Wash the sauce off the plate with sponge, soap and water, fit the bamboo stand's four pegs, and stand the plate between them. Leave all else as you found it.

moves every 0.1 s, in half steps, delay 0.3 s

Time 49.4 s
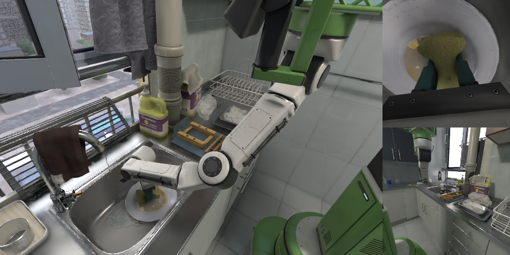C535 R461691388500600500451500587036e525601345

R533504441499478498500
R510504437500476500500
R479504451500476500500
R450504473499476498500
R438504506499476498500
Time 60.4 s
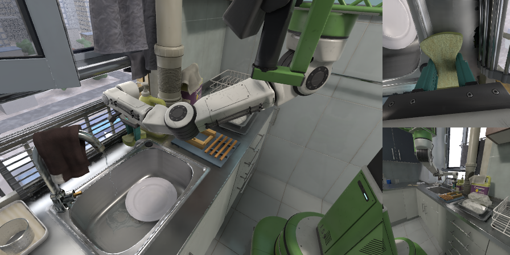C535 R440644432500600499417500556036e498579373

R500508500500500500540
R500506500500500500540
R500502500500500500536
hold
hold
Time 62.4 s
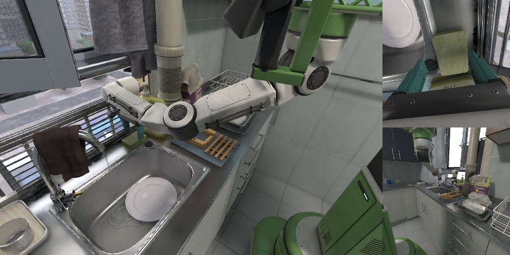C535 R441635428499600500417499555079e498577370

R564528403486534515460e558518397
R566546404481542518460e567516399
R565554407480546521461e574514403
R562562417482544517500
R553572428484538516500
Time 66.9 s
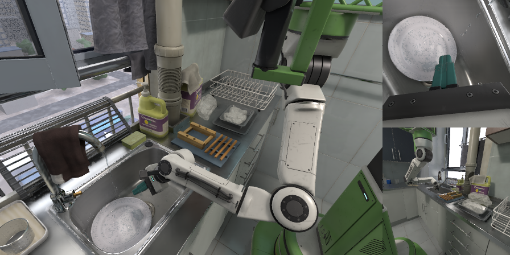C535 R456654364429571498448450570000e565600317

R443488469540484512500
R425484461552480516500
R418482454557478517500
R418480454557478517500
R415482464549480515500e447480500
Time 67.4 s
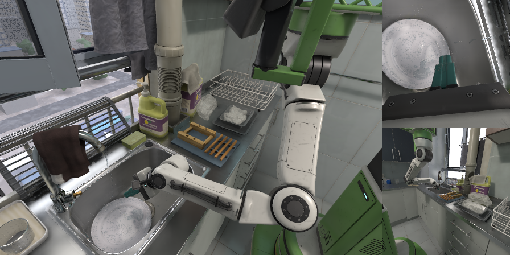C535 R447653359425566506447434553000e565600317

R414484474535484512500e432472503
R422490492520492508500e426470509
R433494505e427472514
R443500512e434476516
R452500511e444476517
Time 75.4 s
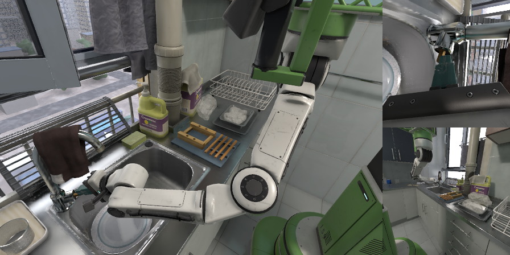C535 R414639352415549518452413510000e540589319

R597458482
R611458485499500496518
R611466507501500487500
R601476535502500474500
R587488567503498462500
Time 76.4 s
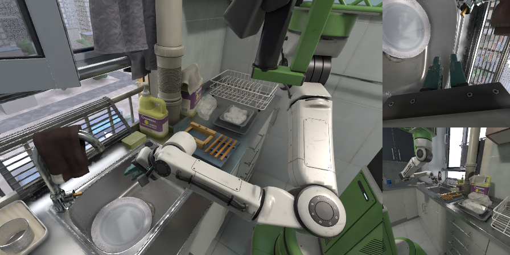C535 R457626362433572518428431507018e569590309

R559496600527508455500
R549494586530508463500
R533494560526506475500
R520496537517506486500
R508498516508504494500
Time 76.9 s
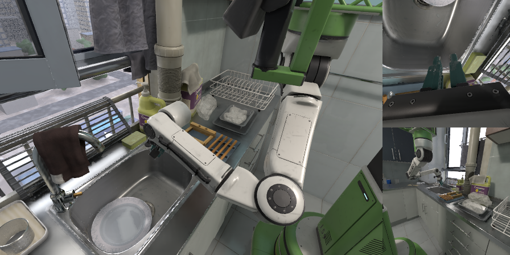C535 R474625389470590532406467502018e550588313

hold
hold
hold
B499501499
B494504498
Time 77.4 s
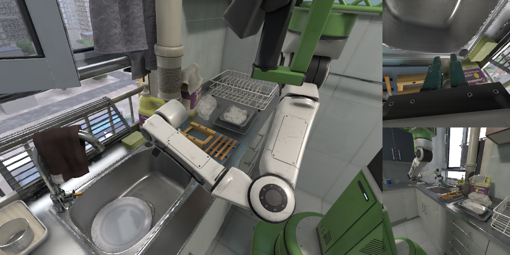C535 R477625396479588542403476503018e548592316

B487508495
B481511492
R501498502 B475515489
B470519487
B465522486
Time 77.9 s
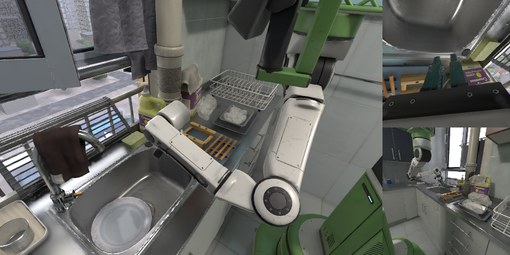C535 R481625395480588543403476504018e550592315

B461524484
B458525482
B456527482
B456528482
B456528481
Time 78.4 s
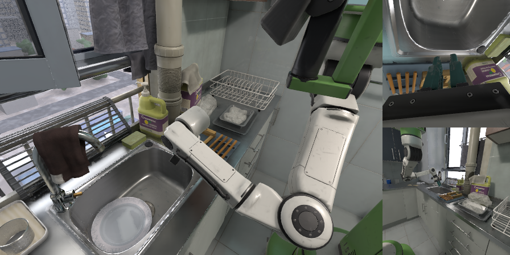C535 R497624387482588544403476509018e560592304

R500500500 B456527481
B458526483
B461524484
B465522485
B469519487
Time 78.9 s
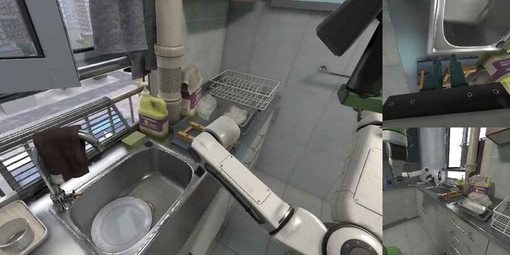C535 R517624376485588545404476516018e575592289

B474516490
B480512492
B487508494
B494504497
hold
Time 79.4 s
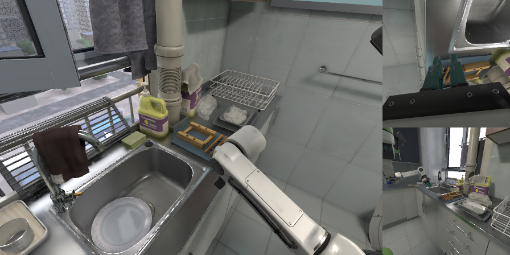C535 R531624367487588546405476521018e585592276

hold
hold
R500500503
R507500518500504497500
R514502539501508493500
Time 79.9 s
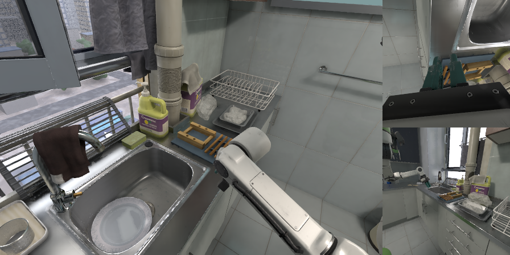C535 R532624366488588546405476522018e586592274

R523506568503514489500
R531508592504518487500
R536508609504522484500
R541508616503524483500
R542508620504526482500e439502591
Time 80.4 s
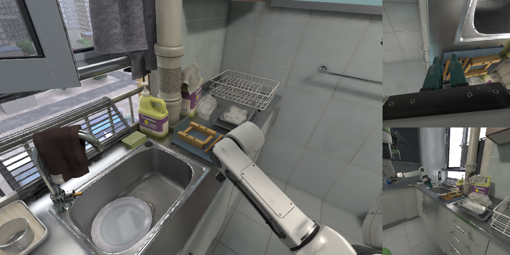C535 R536625377497588547406481529018e581592279

R542508620506524483500e444500594
R539508611504522484500
R536506600504520484500
R528504578504516487500
R519502552504512493500
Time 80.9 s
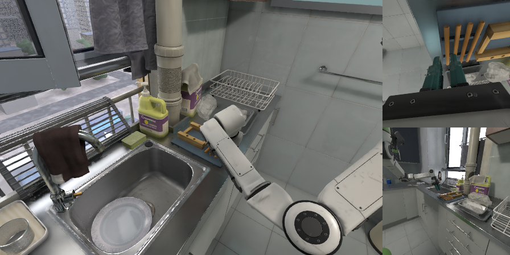C535 R546628407521585548413494548018e565593301

R509500525
R503500508
R500500500500500500500
hold
hold
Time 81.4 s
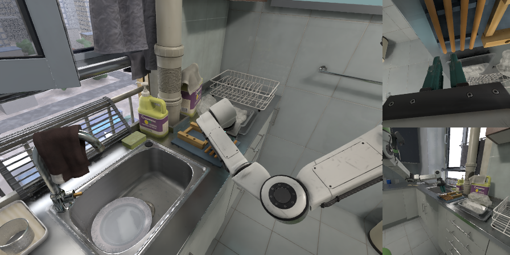C535 R552629422533582547418500558018e560594318

R501516496
R503536491
R501554487e518520490
R501560487e518520490
R501554490
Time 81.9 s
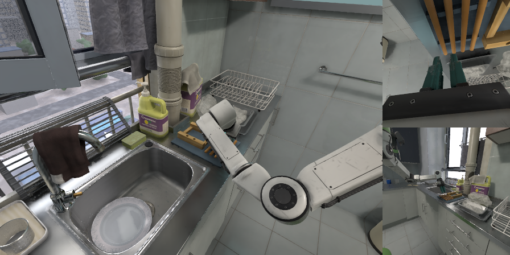C535 R552631422533582547418500558018e560595318

R501542496
R500528497
R500518500
R500510500
hold
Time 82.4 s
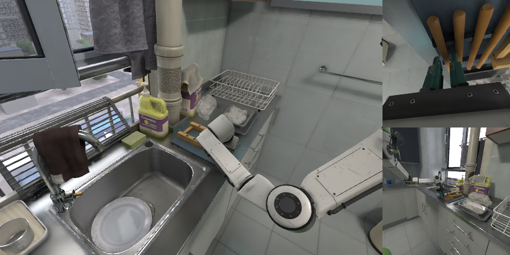C535 R552644419533582547418500558018e565600316

hold
R500498500500500500482
hold
hold
hold
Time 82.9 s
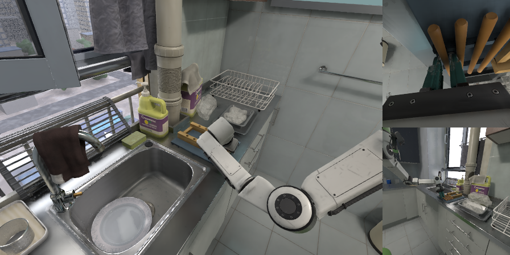C535 R552646419533582547418500558018e566601316

hold
hold
hold
hold
R500492500
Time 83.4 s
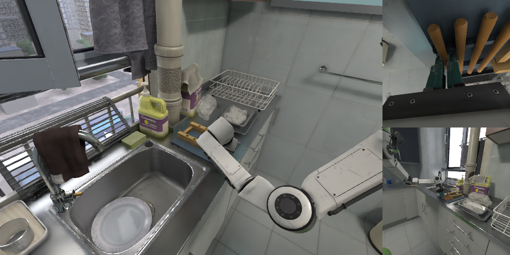C535 R552646419533582547418500558011e566601316

R500480500
R500464500499502501500
R499452501497504506500
R493452504496514518500
R486462509495524531500
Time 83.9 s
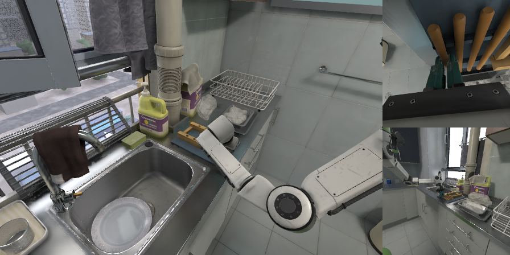C535 R552643419533582547418500558011e565601316

R480468514492534545500
R476472516491540555500e451430524
R473474516491540558500
R473474516492540557500
R475474517491540555500
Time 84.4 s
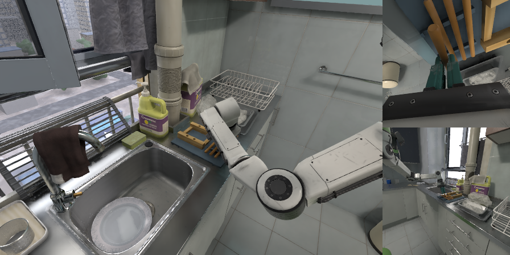C535 R549633422518591537434483573011e557591319

R475472517491540555500
R473470519491540558500
R472468520489542559500
R473468521491542558500
R473468521491540555500
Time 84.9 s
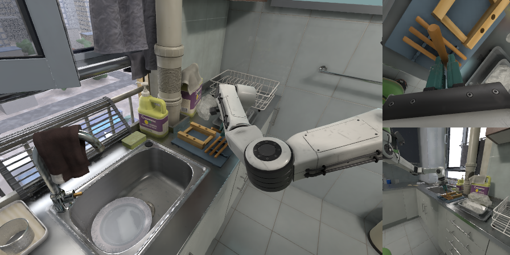C535 R542626426481594529479467592011e547574326

R475464523491540558500
R475462523489542559500
R478466523491540555500
R476472524492534548500
R473486527495526537500
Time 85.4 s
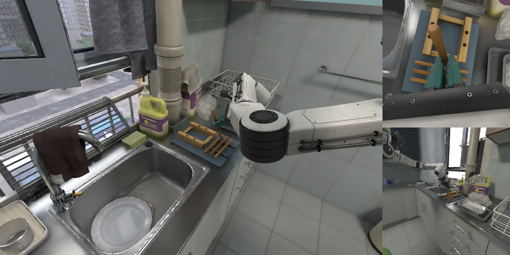C535 R534617432446577536531479593011e542559332

R469498526496518524500
R473506519
R482506513500502503500
hold
R499502501
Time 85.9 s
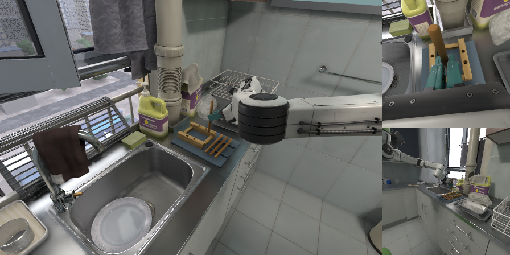C535 R527613439433558547557500582011e541551337

R500500500
hold
hold
R486500497
R469502497
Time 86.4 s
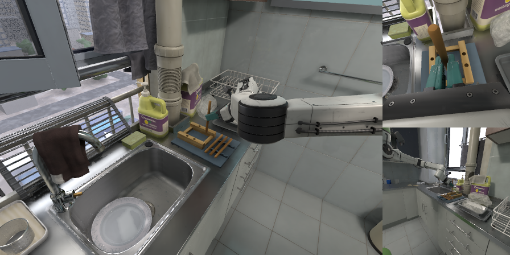C535 R525614440433558547557500582011e541551338

R450504496
R438506495
R429506492
R428506494
R441508495
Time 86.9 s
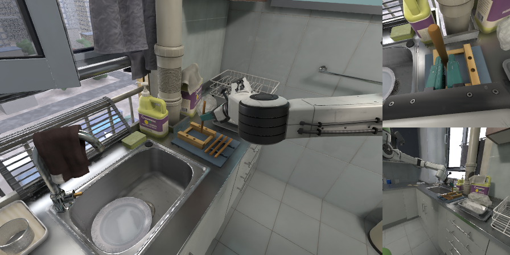C535 R518615439433558547557500582011e541551336

R459510496
R479512499
R494514500
R500516500
R503514500
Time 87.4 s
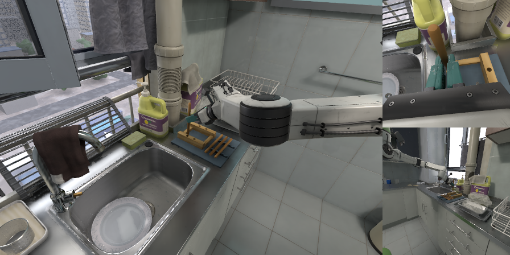C535 R503617438433558547557500582011e540550334

R501510501
R500510500
hold
hold
hold
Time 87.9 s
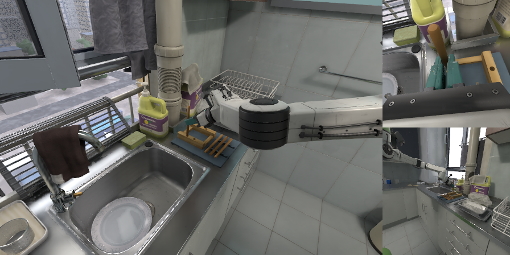C535 R502621438433558547557500582011e541553334

R500504500
R500510500
R500518500
R500524500
R500520500
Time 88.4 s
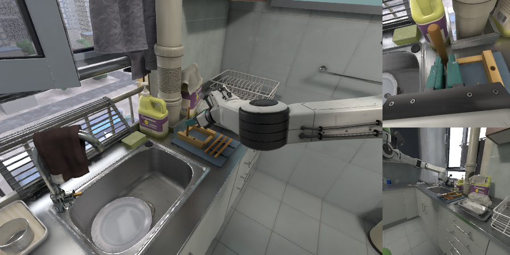C535 R502622438433558547557500582011e541553334

hold
hold
R500502500499500499511
hold
hold
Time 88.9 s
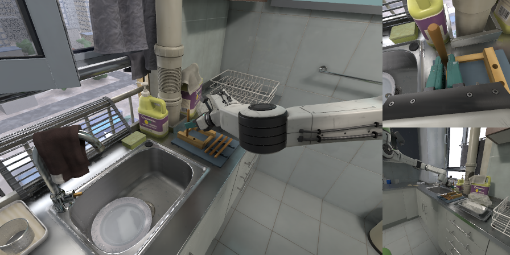C535 R502625438433557547557500582011e541556335

R501502499
hold
hold
R501498499
R510498493
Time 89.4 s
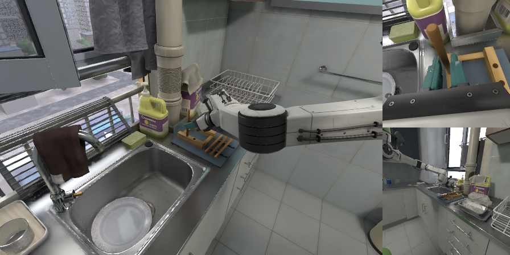C535 R502626438433558547557500582022e541556335

R520496486
R538494473501498499500e500496475
R553494463501496493496
R556496463503488483500
R551498471504478470500
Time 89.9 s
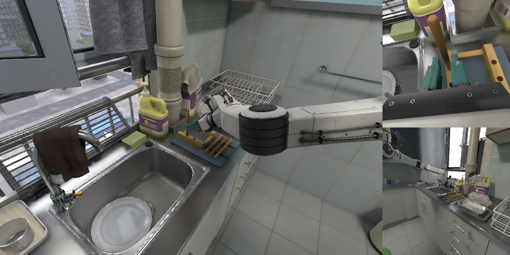C535 R505625436433558547557500582022e541556333

R544502481508470458500
R539502486509462448500
R538502487509460445500
R539500488508462446500
R537500488508464449500
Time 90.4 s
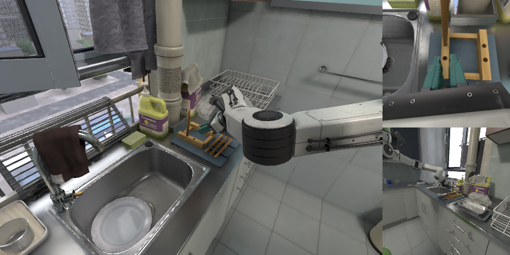C535 R518625428442572539540483590018e542556327

R538500490508464449500
R541500490508462446500
R542498491509460445500
R541496493509460445500
R541496493509462448500
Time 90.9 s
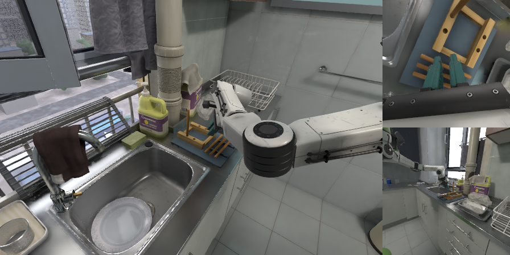C535 R529625425471591529494468594018e543562326

R542496494511462446500e517540483
R542494494509460445500
R540492494509460445500
R538494495508464449500
R530506498508468455500
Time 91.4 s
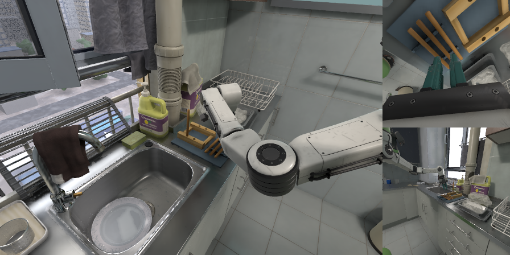C535 R540624423507594534446475580018e547573322

R520518503507474462500
R506524506504484476500
R500524506501492490500
R499516504
hold
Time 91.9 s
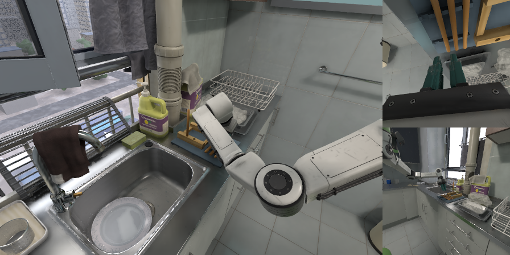C535 R547626423532583546419499559018e554586318

hold
R500500500
hold
R500508500
R500524500
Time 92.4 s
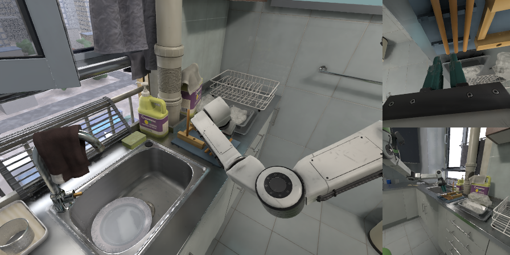C535 R547629423533582547418500557018e556589319

R500544500e510516501
R500558500e514520503
R500558500e516522504
R500548500e514520503
R501536499e510514501
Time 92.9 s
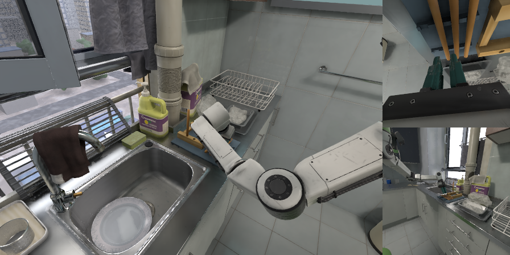C535 R547635423533582547418500557018e557591319

R501524499
R500514500
hold
hold
R500498500501500501482
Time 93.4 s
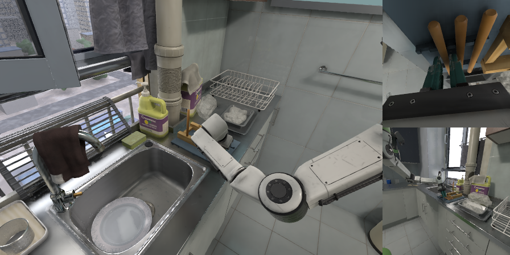C535 R547646423533582547418500557018e560595320

hold
hold
hold
hold
hold
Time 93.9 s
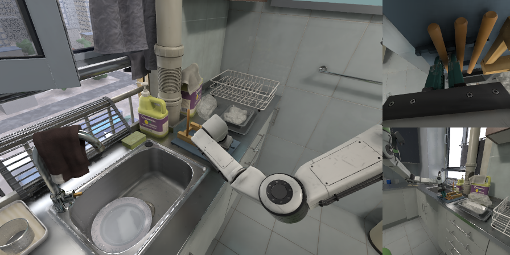C535 R547646423533582547418500557012e560596320

hold
hold
R500492500
R500480500
R500464500499502501500
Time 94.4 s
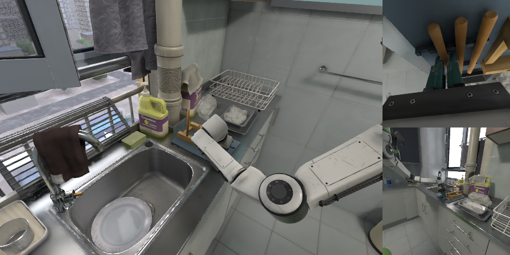C535 R547646423533582547418500557011e560596320

R499452501499506507500
R494454503497514517500
R490462504495522531500
R483468509492532545500e459438516
R479472510491540555500e456428522
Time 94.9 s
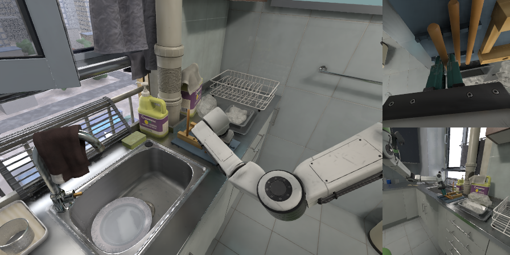C535 R547638423531583546420497560011e558593320

R479474510491542558500
R480474511489540557500
R480474511491540555500
R479472513491540555500
R479470513491540558500
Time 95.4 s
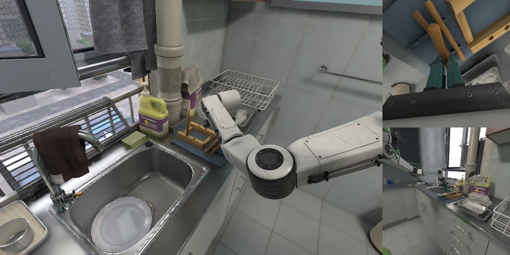C535 R542630426503594533451473583011e549577324

R479466516489542559500
R479466516491542558500
R479468516491540555500
R482466516491540558500
R482464519489542559500
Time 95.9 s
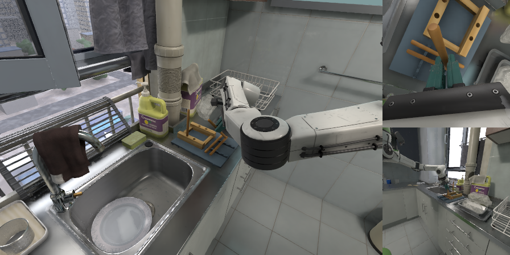C535 R536623430465589530502468595011e543562330

R482466519491540555500
R480472520492536548500
R476486521495526537500
R472498523496516524500
R473506519497508511500
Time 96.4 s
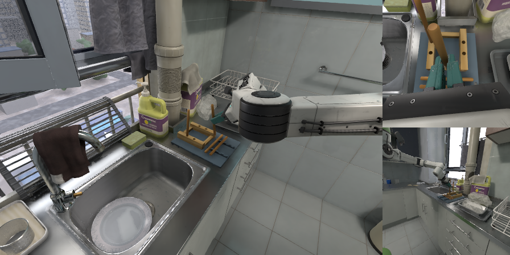C535 R531614434438566542548490587011e540549335

R482506513
R492504506
hold
hold
hold
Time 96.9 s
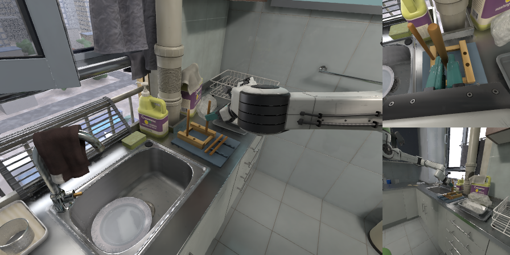C535 R525614439433558547558500581011e540546338

R497500511
R492502526
R486504548
R482506564
R479508569
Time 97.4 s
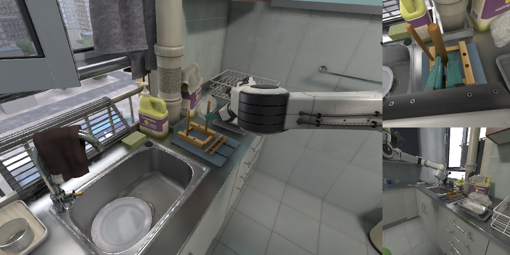C535 R524614441433558547558500582011e540547339

R481508565
R485508552
R489510540
R495512520
R499514507e503506508
